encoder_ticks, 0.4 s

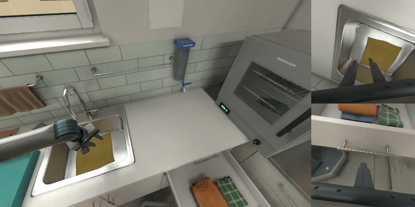R joints -27 51 -76 57 -109 -48 167, -7 -503 653, 54 20 -82, 34 -94 0, 0. L joints 30 69 -55 135 43 -79 -67, 448 354 1031, 32 1 -95, -73 65 -24, 39. Torso joints 941. Base. Head 3 45. Camera 132 4 1669, 71 4 -71, 5 -100 0
1743,2629,1184,2701,805,1499,3943,0,2386,2832,1417,3586,2540,1151,1282,39,941,0,0,2048,2083,2559

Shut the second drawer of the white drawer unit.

1767,2634,1192,2728,818,1536,3922,0,2386,2832,1417,3586,2540,1151,1282,39,941,0,0,2048,2083,2559
